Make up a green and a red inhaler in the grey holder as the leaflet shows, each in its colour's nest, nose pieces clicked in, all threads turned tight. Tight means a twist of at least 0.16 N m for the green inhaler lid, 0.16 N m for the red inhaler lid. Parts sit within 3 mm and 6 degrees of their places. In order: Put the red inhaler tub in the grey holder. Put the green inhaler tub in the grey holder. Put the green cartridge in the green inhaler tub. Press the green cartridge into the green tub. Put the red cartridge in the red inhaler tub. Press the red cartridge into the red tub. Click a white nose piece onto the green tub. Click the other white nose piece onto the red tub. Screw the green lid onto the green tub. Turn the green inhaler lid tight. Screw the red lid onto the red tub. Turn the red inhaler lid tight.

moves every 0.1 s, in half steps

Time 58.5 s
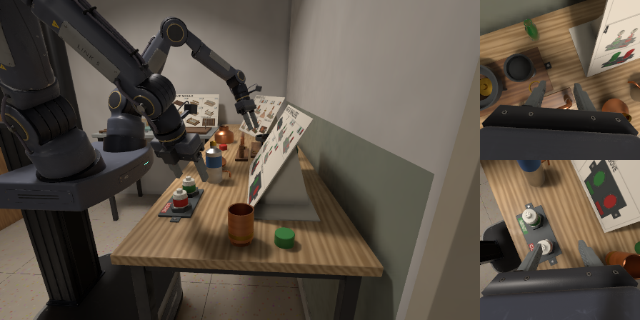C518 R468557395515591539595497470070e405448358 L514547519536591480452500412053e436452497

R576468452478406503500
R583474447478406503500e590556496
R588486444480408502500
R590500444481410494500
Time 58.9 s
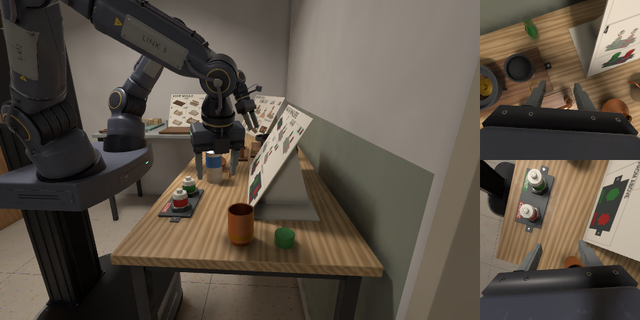C518 R486552383489596525592500539070e423459357 L514547519536591480452500412053e436452497

R593510448485410486500
R594522447487408482500
R594534449489406481500
R587540454490400478500
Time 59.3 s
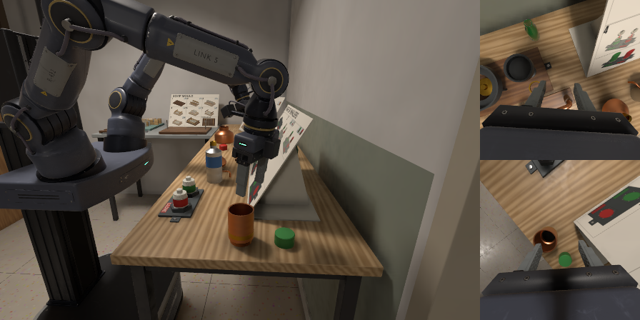C518 R506556372489599508547498588070e438473360 L514547519536591480452500412053e436452497

R576542459490402478500
R564546465491430484500
R552550473496464491500
R533544484498484494500
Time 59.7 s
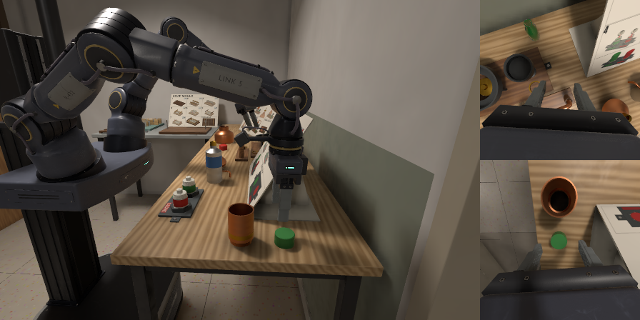C518 R520566364497600499497500600070e446486361 L514547519536591480452500412053e436452497

R514532493499492496500
R503514498
hold
R498500501
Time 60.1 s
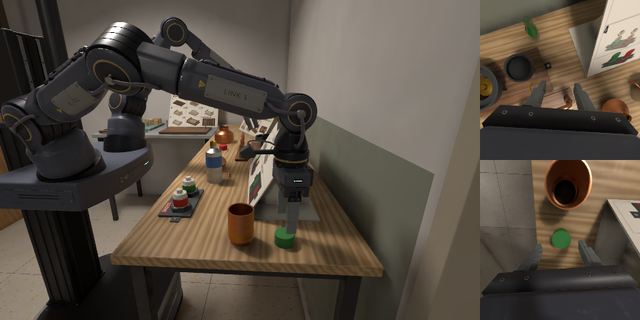C518 R523570363499600499493501600070e448489361 L514547519536591480452500412053e436451497

hold
hold
hold
R497498502
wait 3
